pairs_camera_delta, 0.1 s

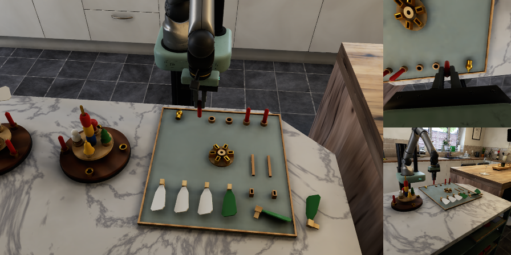R 26 -78 1096, 0 69 72, -99 -9 8, 12. Base. Camera 1699, 0 -70 -72

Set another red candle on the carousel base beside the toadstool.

position x=-51 y=+1 z=-8 rotation rx=+0.0 ry=+0.3 rz=+0.7 grip=-12 | base forward=+0 left=+0 turn_left=+0.0
